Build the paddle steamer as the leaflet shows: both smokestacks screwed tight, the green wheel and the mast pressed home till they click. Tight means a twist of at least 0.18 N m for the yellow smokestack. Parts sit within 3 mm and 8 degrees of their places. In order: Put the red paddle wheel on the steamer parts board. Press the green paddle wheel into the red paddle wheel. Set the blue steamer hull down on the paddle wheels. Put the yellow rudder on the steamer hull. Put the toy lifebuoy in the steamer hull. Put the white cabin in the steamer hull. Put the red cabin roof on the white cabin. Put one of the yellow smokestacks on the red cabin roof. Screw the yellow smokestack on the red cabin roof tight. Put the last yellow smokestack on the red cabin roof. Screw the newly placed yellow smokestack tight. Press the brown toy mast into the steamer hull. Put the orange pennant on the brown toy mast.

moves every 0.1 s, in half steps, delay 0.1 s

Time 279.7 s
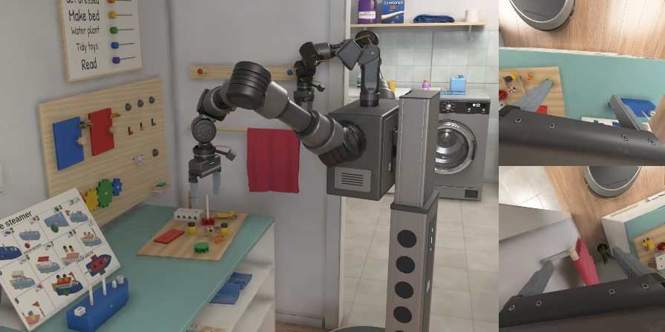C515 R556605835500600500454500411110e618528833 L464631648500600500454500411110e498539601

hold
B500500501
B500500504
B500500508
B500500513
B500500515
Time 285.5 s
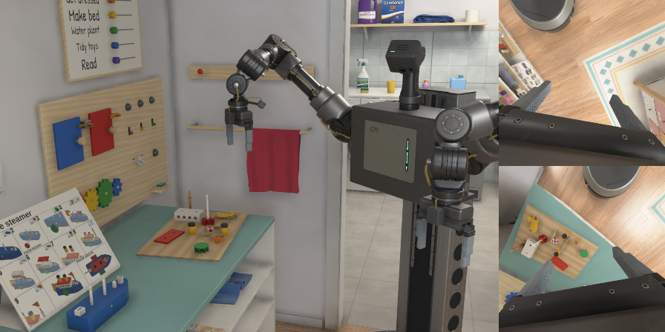C515 R488605706500600500556500417110e519528761 L610631538500600500556500417110e668539546

R500500504 B500500533
L498500501 B500500521
B500500511
R499500503 L496500500 B503500503
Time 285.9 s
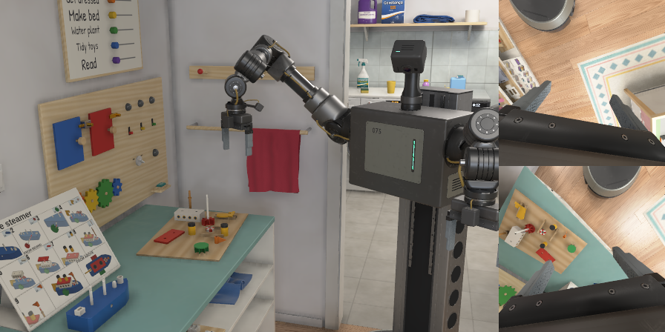C515 R487605692500600500564500423110e512528749 L625631536500600500564500423110e682539550

B510500500
B520500499
L496502497 B530500499
B538500499
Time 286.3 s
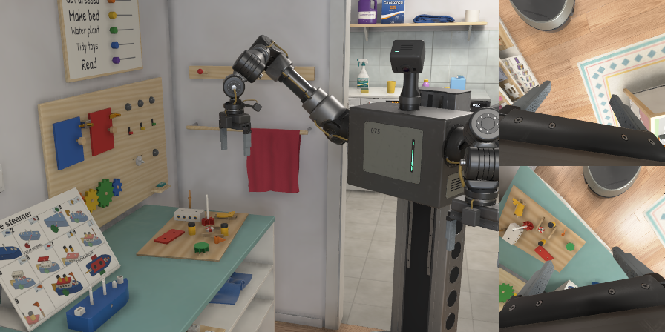C515 R485604690500600500565500424110e509528746 L623630534500600500565500424110e679539548

B546500500
B554500500
B560500500
B565500499
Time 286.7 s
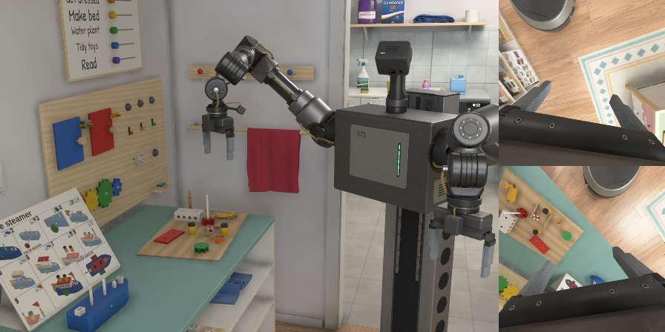C515 R470604678500600500565500424110e495528735 L609630522500600500565500424110e665539536

R497502499 B570500499
B573500499
B574500500
B574500500
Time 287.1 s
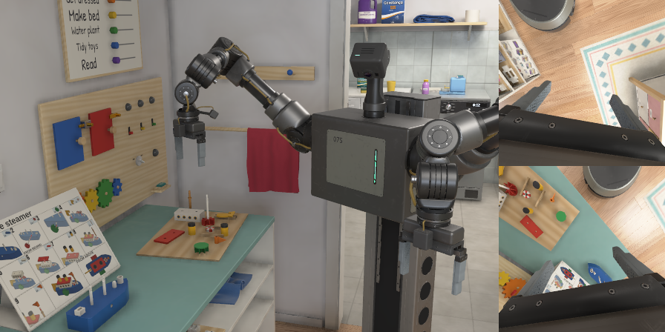C515 R448605660500600500564500423110e474528717 L587631504500600500564500424110e644539518

B573500499
B569500499
B566500499
B561500500
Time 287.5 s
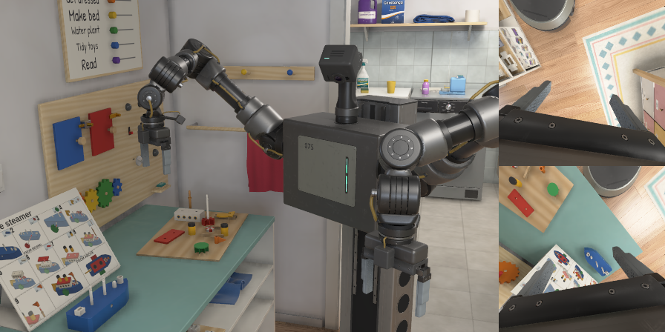C515 R425605640500600500564500423110e451528698 L564631485500600500564500423110e621539499

B554500500
B547500500
B539500500
B530500500
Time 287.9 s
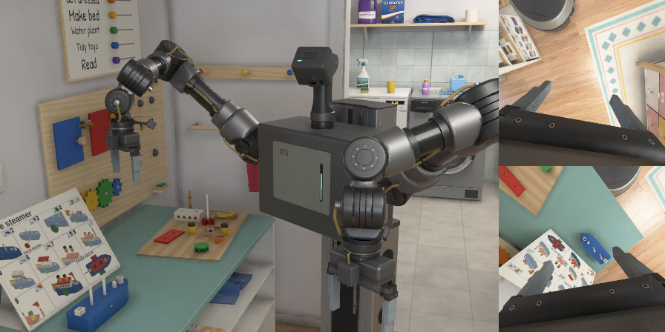C515 R409605627500600500564500423110e433528683 L548631471500600500564500423110e603539484

B520500500
B511500499
B503500497
B500500492
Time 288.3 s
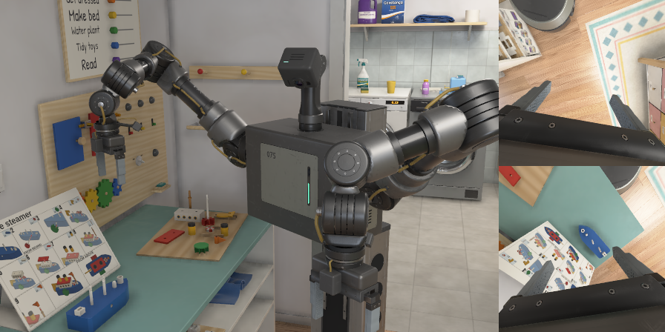C515 R400605620500600500564500423110e426528677 L538631464500600500564500423110e596539478

B499500483
B500500473
R498502501 L496500500 B500500463
R499500503 B500500456
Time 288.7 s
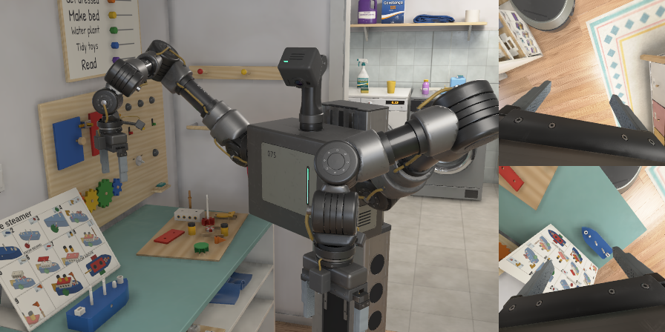C515 R401605626500600500561500421110e429528682 L533631464500600500561500421110e590539476

R500500504 B500500448
L499498503 B500500442
B500500435
B500500429
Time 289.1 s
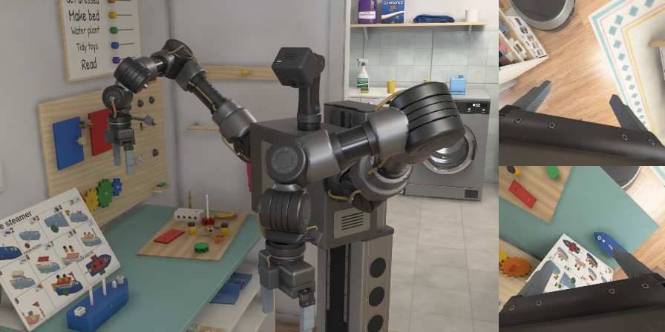C515 R404605648500600500549500413110e440528699 L511630468500600500549500413110e569539472

R500500503 B500500423
B500500419
B500500417
L500500500 B500500414
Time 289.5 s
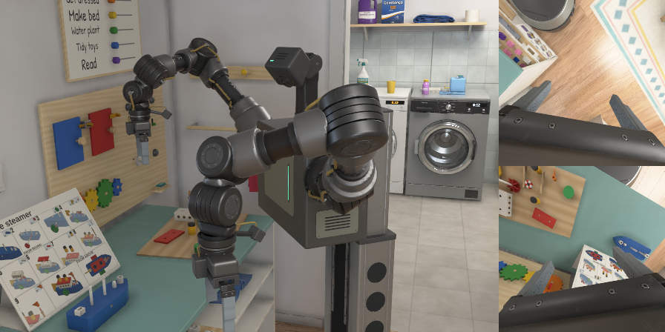C515 R414605678500600500529500404110e460528720 L480631480500600500529500404110e538539471

B500500413
B500500412
B500500413
B500500414
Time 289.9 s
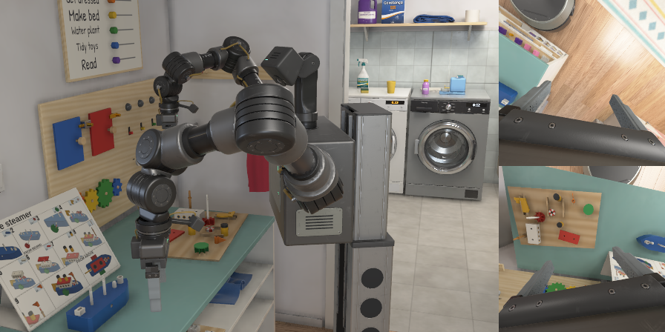C515 R433605709500600500505500400110e489528739 L448631501500600500505500400110e502539478

B500500417
B500500421
B500500426
B500500429
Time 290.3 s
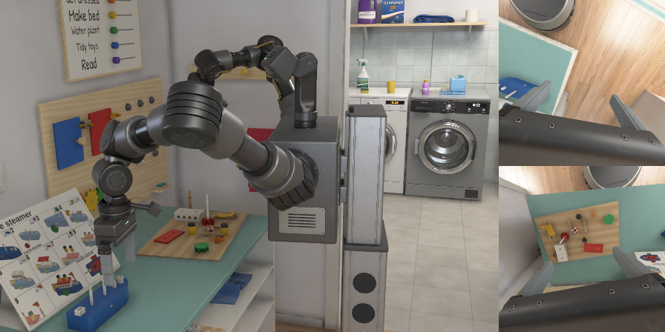C515 R459605734500600500481500402110e519528750 L424631528500600500481500402110e471539493

B500500436
B500500442
B500500452
L502500498 B500500458
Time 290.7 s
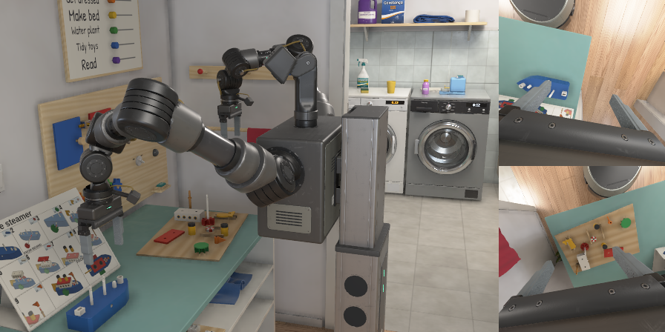C515 R480605747500600500465500406110e545528753 L411631550500600500465500406110e449539509

R498498498 B500500467
L502500498 B500500476
R498500498 L500500496 B500500484
R498500498
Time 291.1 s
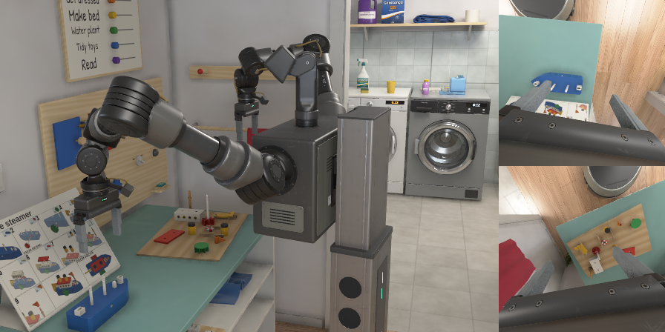C515 R496605754500600500454500411110e559528753 L405630567500600500454500411110e439539520

hold
L500500498
hold
R500500500
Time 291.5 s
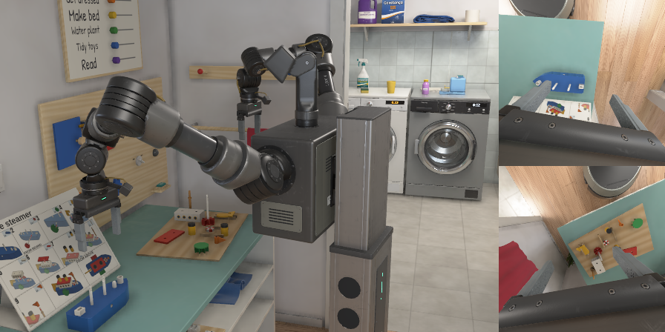C515 R497605755500600500453500412110e560528752 L404631568500600500453500412110e438539521

hold
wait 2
L500500496
L497502490502504502500
L492504483504506504500
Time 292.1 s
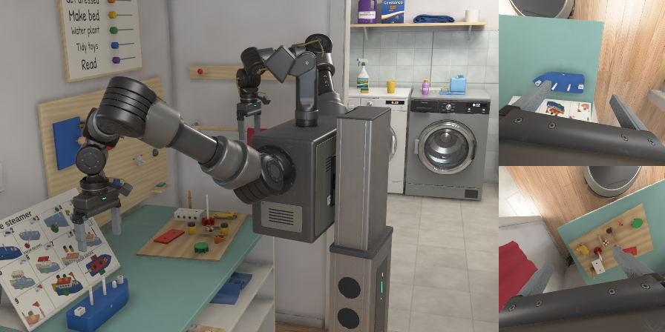C515 R497605755500600500453500412110e560528752 L404631568500600500453500412110e438539520

L490508477507510505500e515510468
L489510471509512507500e521512462
L489514467509514509500e526518453
L488518463511516511500e527528445
